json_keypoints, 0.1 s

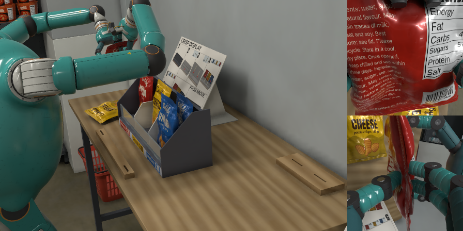R 474 86 266, -3 70 -72, -7 71 70, 4, tips 0 -11 144, 12 9 145, -12 11 145. L 476 129 207, -9 -70 -71, -100 7 6, 95, tips 0 61 145, 12 -52 146, -12 -51 147. Base. Camera -401 -1499 672, 53 76 -36, 80 -59 -7
{"right": {"points": [477.3, 2.1, 352.2, 474.8, 77.1, 257.7, 473.2, 94.3, 274.5], "thumb": [0.0, -11.0, 143.8], "index": [11.5, 9.4, 144.7], "middle": [-11.5, 10.9, 145.1]}, "left": {"points": [486.1, 213.9, 291.2, 418.6, 133.3, 209.8, 533.0, 125.7, 203.3], "thumb": [0.0, 60.7, 145.1], "index": [11.5, -51.6, 146.3], "middle": [-11.5, -51.0, 146.7]}, "base": [0.0, 0.0, 0.000]}

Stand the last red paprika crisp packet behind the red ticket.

{"right": {"points": [477.3, 1.7, 352.7, 474.7, 78.1, 259.7, 473.4, 92.4, 273.7], "thumb": [0.0, -0.5, 139.1], "index": [11.5, 2.5, 142.0], "middle": [-11.5, 3.4, 142.2]}, "left": {"points": [486.1, 214.2, 290.7, 425.8, 133.1, 208.8, 525.6, 126.5, 203.1], "thumb": [0.0, 56.0, 145.7], "index": [11.5, -49.3, 146.7], "middle": [-11.5, -48.1, 147.1]}, "base": [-0.1, -0.1, 0.000]}
